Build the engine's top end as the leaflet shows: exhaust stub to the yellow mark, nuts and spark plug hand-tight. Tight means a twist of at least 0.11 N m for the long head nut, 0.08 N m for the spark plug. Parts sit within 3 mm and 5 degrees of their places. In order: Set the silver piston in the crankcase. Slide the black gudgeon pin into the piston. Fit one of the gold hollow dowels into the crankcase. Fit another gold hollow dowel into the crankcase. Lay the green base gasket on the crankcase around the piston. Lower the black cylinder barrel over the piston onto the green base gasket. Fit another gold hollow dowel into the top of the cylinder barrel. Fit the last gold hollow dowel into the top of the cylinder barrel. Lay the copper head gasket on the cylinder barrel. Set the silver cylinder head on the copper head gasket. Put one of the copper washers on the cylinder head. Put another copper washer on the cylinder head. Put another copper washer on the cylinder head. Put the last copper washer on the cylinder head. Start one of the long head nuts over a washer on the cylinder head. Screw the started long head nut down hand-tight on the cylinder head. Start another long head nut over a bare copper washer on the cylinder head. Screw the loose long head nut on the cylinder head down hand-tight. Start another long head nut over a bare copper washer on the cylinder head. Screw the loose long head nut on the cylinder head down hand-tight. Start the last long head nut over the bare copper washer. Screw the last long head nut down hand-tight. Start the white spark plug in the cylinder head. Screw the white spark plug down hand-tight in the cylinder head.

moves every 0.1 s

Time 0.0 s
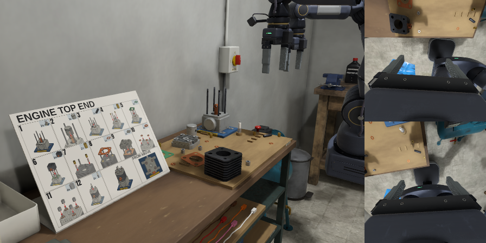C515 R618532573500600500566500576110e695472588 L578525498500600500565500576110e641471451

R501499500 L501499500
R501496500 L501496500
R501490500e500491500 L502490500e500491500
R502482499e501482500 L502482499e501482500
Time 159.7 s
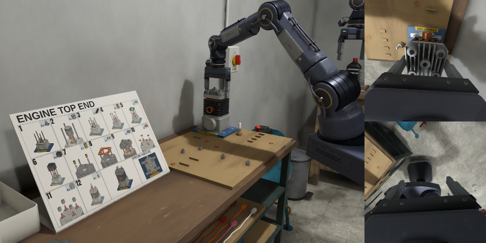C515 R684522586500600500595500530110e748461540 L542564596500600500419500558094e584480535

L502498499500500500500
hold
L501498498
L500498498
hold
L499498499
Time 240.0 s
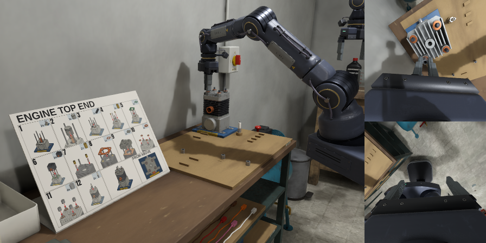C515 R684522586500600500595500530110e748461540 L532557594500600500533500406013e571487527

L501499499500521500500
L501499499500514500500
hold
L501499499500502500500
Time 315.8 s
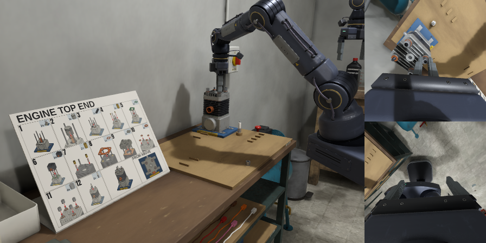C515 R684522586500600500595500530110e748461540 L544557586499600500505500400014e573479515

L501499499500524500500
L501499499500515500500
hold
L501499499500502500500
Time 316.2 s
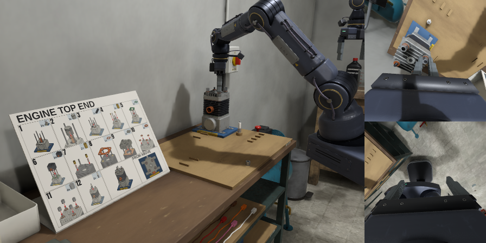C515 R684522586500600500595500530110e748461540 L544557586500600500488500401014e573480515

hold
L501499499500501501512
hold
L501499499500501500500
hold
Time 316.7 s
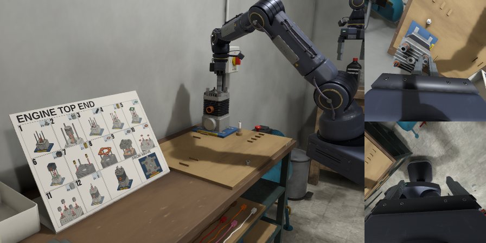C515 R684522586500600500595500530110e748461540 L544557586499600500488500401019e573480515

hold
hold
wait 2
L501487497
L502476493500499500500
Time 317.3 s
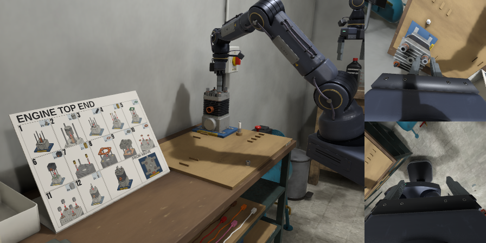C515 R684522586500600500595500530110e748461540 L544556585499600500487500401026e573479514

L505476480500490500500
L508486467500481500500
L509495456500476500500
L510500452500474500500
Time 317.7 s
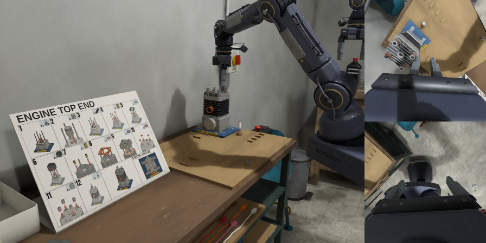C515 R684522586500600500595500530110e748461540 L546549574499600500510500400026e579472505

L510506452500473500500
L509512453500473500500
L509517455500473500500
L509520458500473500500
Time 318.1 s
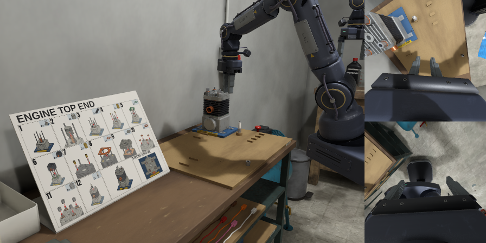C515 R684522586500600500595500530110e748461540 L550554555499600500547501412026e590465493

L508523461500474500500
L508527460500474499500
L508528460500474500500
L508528460500473500500
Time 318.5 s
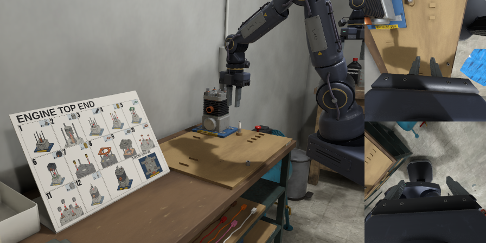C515 R684522586500600500595500530110e748461540 L553565539499600500576501435026e596463489

L508528460500473500500
L508529461500474500500
L508529461500474500500
L508528461500474500500
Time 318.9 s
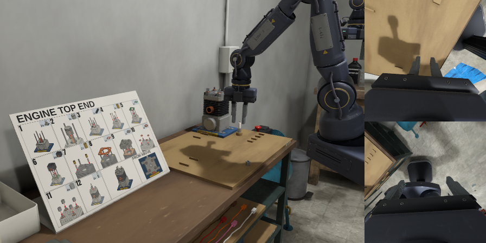C515 R684522586500600500595500530110e748461540 L556577523499600500595501468026e598462487

L508528460500474500500
L508529460500474500500
L507528461500474500500
L507527464500475500500
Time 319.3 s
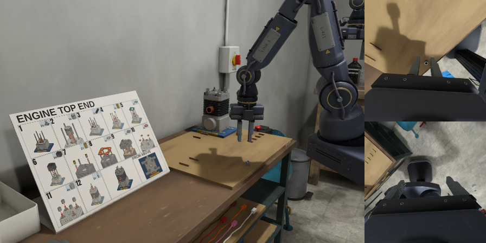C515 R684522586500600500595500530110e748461540 L559589506499600500600501506026e595463488

L506521470500480500500
L505515478500486500500
L503507488500493500500
hold
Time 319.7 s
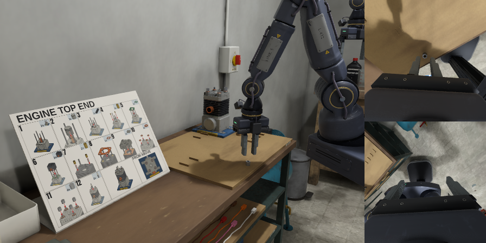C515 R684522586500600500595500530110e748461540 L561596497500600501596500527026e590465488

hold
hold
hold
L500500500
hold
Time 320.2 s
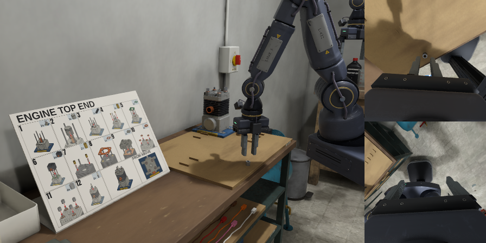C515 R684522586500600500595500530110e748461540 L561597497500600500596500527026e590465488

L500500500
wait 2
L501499500
L501501500
L501509499
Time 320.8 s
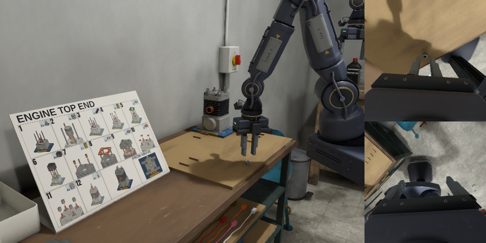C515 R684522586500600500595500530110e748461540 L561597497499600500596501527026e590466488

L501517499
L500520499499501500500
L500518499
L501511499500500500500
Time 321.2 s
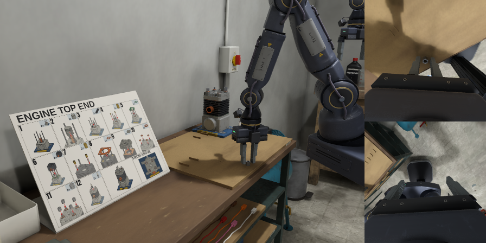C515 R684522586500600500595500530110e748461540 L561605497500600499596500526026e581470491

hold
hold
L501499500500500500474
hold
hold
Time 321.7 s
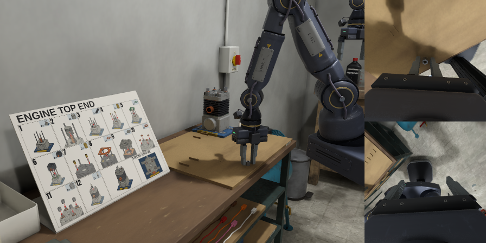C515 R684522586500600500595500530110e748461540 L561605497500600500596500527026e580471491

hold
hold
hold
hold
hold
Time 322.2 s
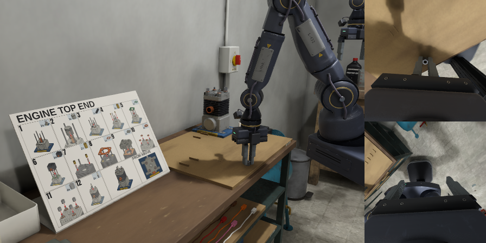C515 R684522586500600500595500530110e748461540 L561605497500600500596500527013e580471491

L500487502
L500474506500497500500
L498468518500486501500
L496470530500475500500
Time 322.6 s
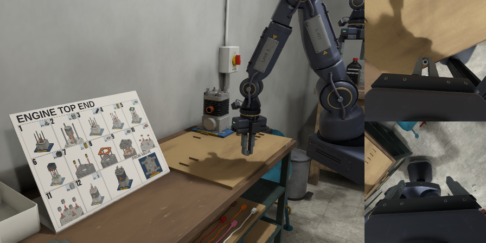C515 R684522586500600500595500530110e748461540 L560595502499600500592501539013e588466490

L493472539500469500500
L493473541500468500500
L493473542501468500500
L493472542501468500500
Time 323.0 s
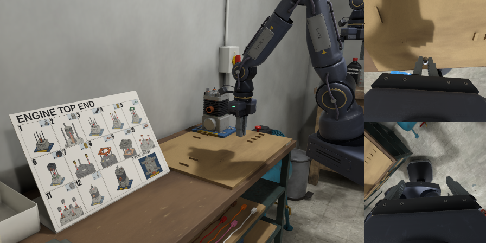C515 R684522586500600500595500530110e748461540 L557584519500600500566500575013e594463490

L493473542501467500500
L493473542500467500500
L493473542500467500500
L493472541500467501500e493503507
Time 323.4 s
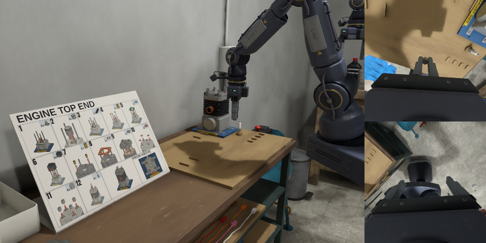C515 R684522586500600500595500530110e748461540 L553573537500600499526501597013e593463492

L494472542501467501500
L493472541501467500500
L493472542501468500500
L493473542500468500500
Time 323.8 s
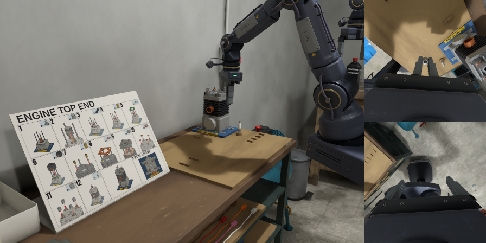C515 R684522586500600500595500530110e748461540 L550562554500600500480500598013e590465497

L494474542500468500500
L493473542501467500500
L493475541501467501500
L493478541500467501500
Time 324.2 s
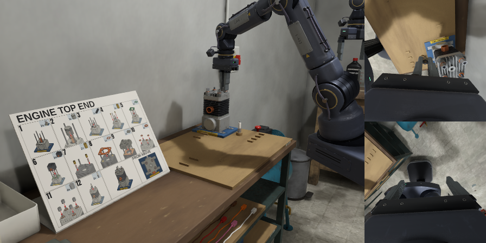C515 R684522586500600500595500530110e748461540 L547551572500600500438500579013e586468507

L493482543500468501500
L493485546501468500500
L493490547501468500500
L492495549501468501500
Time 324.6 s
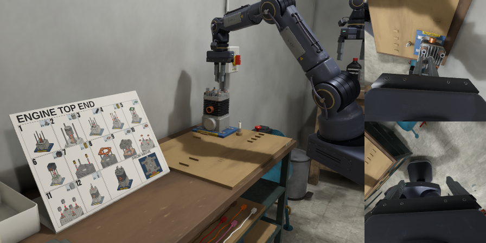C515 R684522586500600500595500530110e748461540 L543546591500600500410500543013e583474522

L492500547500468501500
L493504542500470501500
L495512528501480500500e495524528
L498517513501492500500e494515512
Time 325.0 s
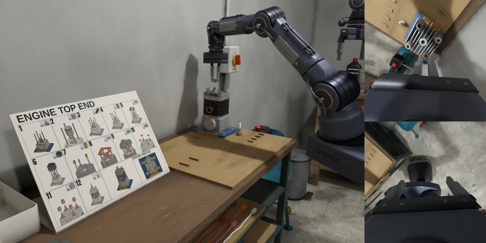C515 R684522587500600500595500530110e748461540 L540550606500600500400500510013e582485539

L499512503
hold
hold
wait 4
L501498498
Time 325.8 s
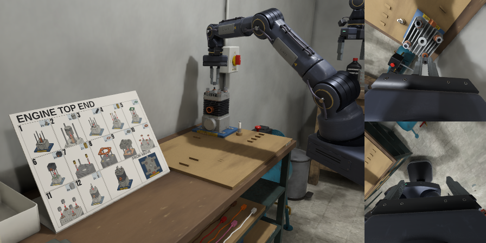C515 R684522586500600500595500530110e748461540 L540552607500600500400500510013e581487540

hold
hold
hold
L501500499
L501501499
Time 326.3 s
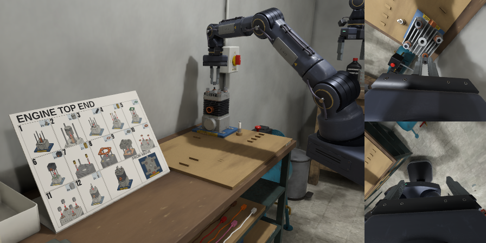C515 R684522586500600500595500530110e748461540 L540552607500600500400500510013e581487539

L501503499
L501504499
L501505499
L501505499
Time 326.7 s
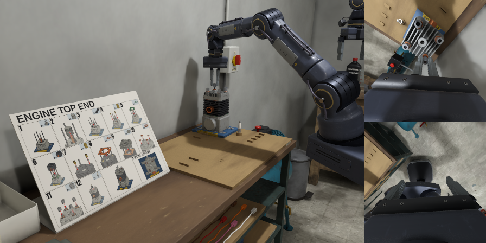C515 R684522586500600500595500530110e748461540 L540554607500600500400500510013e581487540

L501505499
L501504499
L501504499
hold
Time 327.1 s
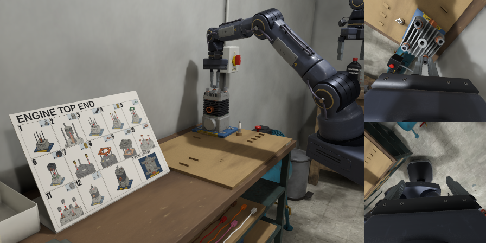C515 R684522586500600500595500530110e748461540 L540556606500600500400500510013e580487540

hold
hold
L501501500500523500500
L500501499500546500500
L500501500500558500500
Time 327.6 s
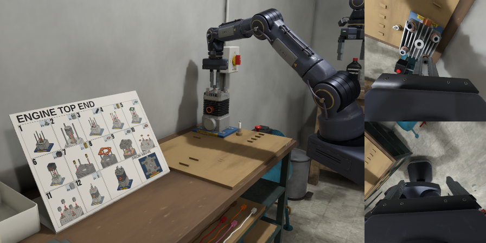C515 R684522586500600500595500530110e748461540 L540556607500600500408500539013e579487539

L500501500500559500500
L500501500500560500500
L500501500500560500500
L500501500500558500500
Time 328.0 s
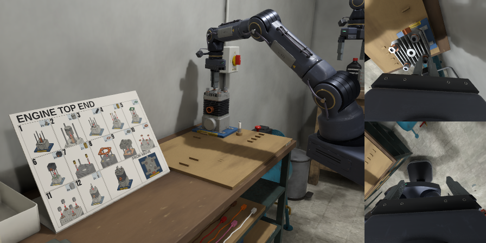C515 R684522586500600500595500530110e748461540 L540556607500600500467500594013e577489538

L500501500500559500500e491506496
L501500500500559500500
L501500500500560500500
L501500500500560500500
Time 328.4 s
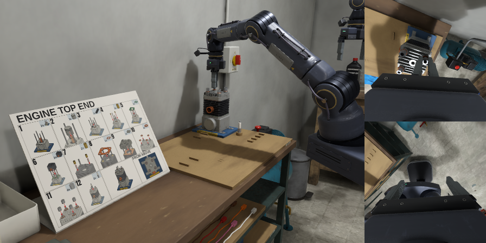C515 R684522586500600500595500530110e748461540 L540556607500600500547500588013e574490536

L501500500499560500500
L501500500499559500500
L501500500500560500500
L501500500500560500500e492507497
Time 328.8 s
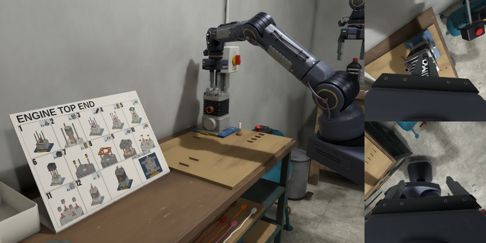C515 R684522586500600500595500530110e748461540 L540556607500600500597500524013e572492535

L501500500500559500500
L501500500500559500500
L501500500500560500500
L501500500500560500500
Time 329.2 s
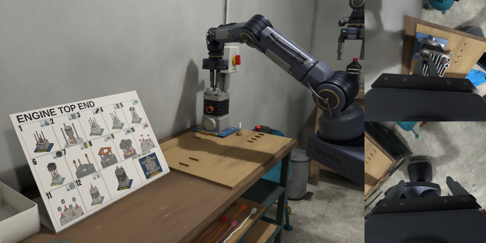C515 R684522586500600500595500530110e748461540 L540556607500600500583500445013e569494534

L501500500500559500500
L501500500500559500500e493507498
L501500500500560500500
L501500500500559500500
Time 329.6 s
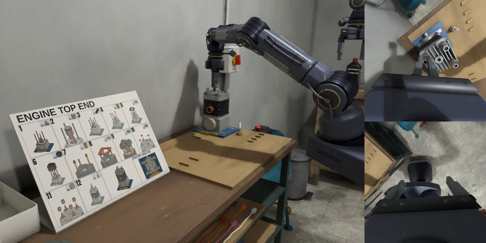C515 R684522586500600500595500530110e748461540 L540556607500600500515500401013e567496533

L501500499500559500500
L501500499500560500500
L501500499500556500510
L501500499500537500509
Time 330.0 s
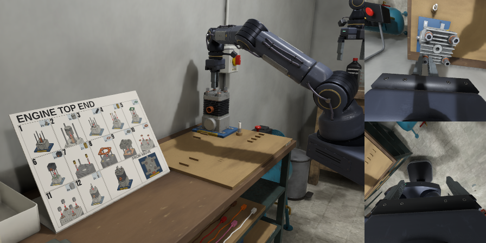C515 R684522586500600500595500530110e748461540 L540556606500600500438500421013e565497532

Le497505501
hold
hold
hold
hold
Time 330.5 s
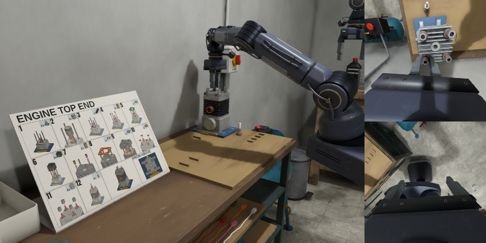C515 R684522586500600500595500530110e748461540 L540557607500600500429500430022e565499532

hold
L501499500500476500500
L501499500500452500500
L501499499500440501500
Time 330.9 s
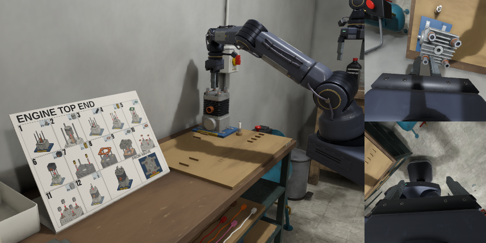C515 R684522586500600500595500530110e748461540 L540557607500600500465500406022e566498532

L501499499500439501500
L501498499501439500500e503496502
L501498499501438500500
L501499498500438500500
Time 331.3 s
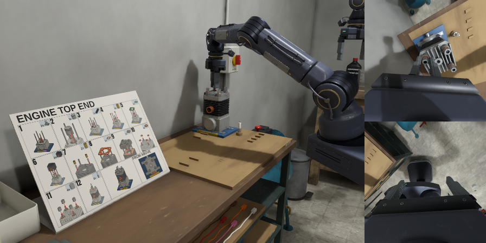C515 R684522586500600500595500530110e748461540 L540556607500600500549500413022e567495533

L501499499500439500500
L501499499500438500500
L501499499501440500500
L501499499501438500500e504497503
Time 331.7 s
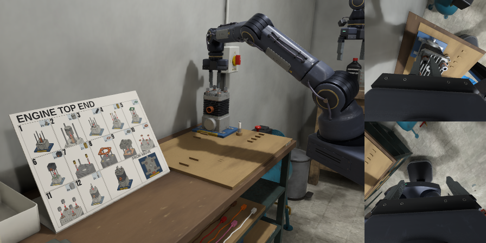C515 R684522586500600500595500530110e748461540 L540557607500600500598500481022e570493534

L501499499500438500500
L501499499500439500500
L501499499500438500500
L501499499500439500500
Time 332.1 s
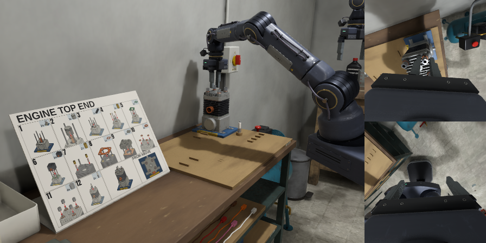C515 R684522586500600500595500530110e748461540 L540556607500600500577500563022e573491535

L501499499500439500500
L501499499501439501500e505496503
L501499499501439501500
L501499499501438500500
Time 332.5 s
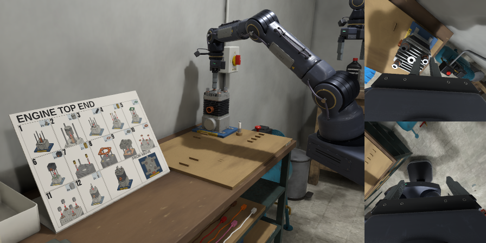C515 R684522586500600500595500530110e748461540 L541557607499600500501500600022e575489536

L501499499500438500500
L501499499500439500500
L501499499500438500500
L501499499501439500500e505498503
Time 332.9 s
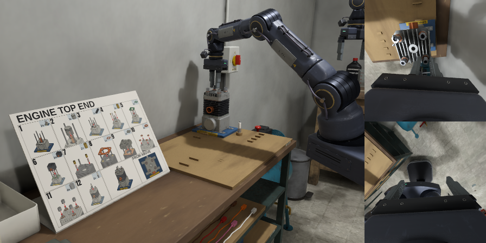C515 R684522586500600500595500530110e748461540 L541556607500600500424500565022e579488539

L500499499501443501478
L500499499500463500500
L500499500500486500500
hold
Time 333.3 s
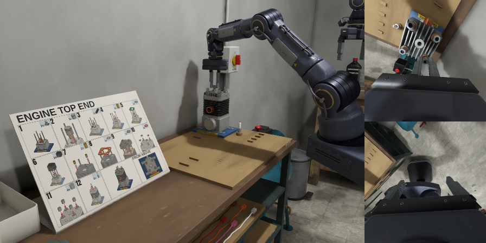C515 R684522586500600500595500530110e748461540 L540557607500600500404500527014e580487540

hold
hold
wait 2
L501499499500525500500
L501499499500549500500
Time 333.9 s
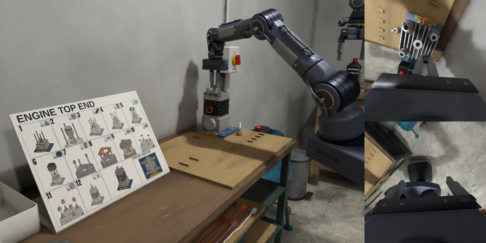C515 R684522586500600500595500530110e748461540 L540557607500600500412500548013e580487539

L501499499500561500500
L501499499500562500500
L501499499500562500500
L500499500500562500500e490506496
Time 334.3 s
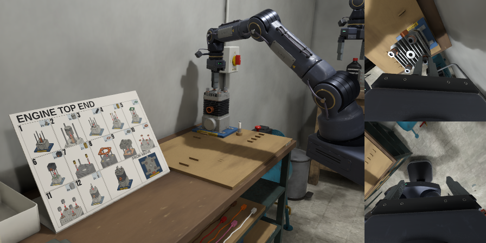C515 R684522586500600500595500530110e748461540 L540557607500600500481500598013e577488537

L500499500500562500500
L500499500500561500500
L500499500500562500500
L500499500500563500500
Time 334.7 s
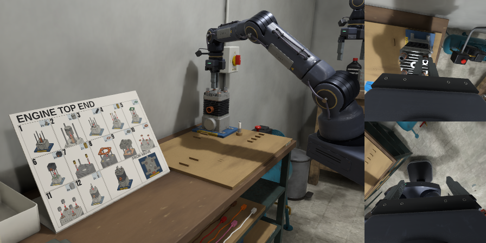C515 R684522586500600500595500530110e748461540 L540557607500600500564500577013e574490536

L501499500500563501500
L501499500500562501500
L501499500499562500500e492509499
L501499500499563500500
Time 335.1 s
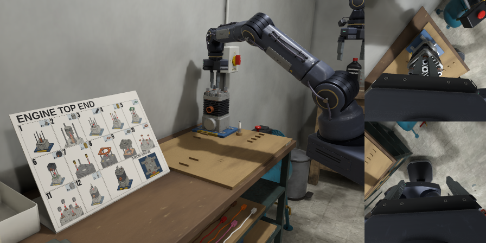C515 R684522586500600500595500530110e748461540 L540557606500600500600500499013e571492534

L501499500500562500500
L501499500500562500500
L501499500500562500500
L501499500500562500500
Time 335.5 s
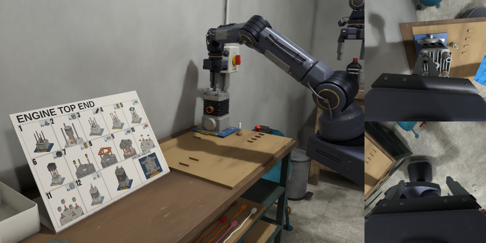C515 R684522586500600500595500530110e748461540 L540557607500600500562500422013e569494533

L501498500500563500500
L501498500500562500500e493508499
L501498500500562500500
L501498500500563500500
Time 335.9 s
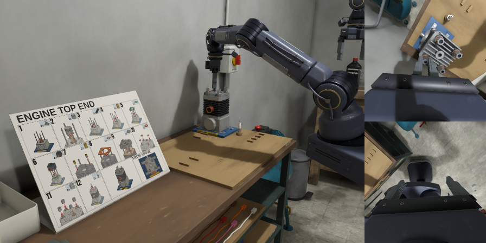C515 R684522586500600500595500530110e748461540 L540557607500600500479500402013e566497532

L501498500500562500500
L501498500500558500510
L501498500500539500509
hold
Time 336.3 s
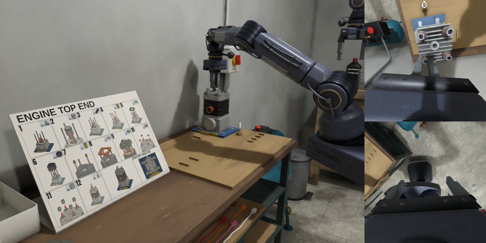C515 R684522586500600500595500530110e748461540 L540557607500600501423500436022e565498532

hold
L502500499
hold
hold
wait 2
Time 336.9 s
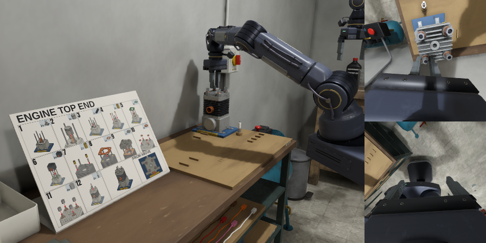C515 R684522586500600500595500530110e748461540 L540557607500600500423500436022e565498532

hold
L501499499500476500500
L501499499500452500500e502499502
L501498499500440500500
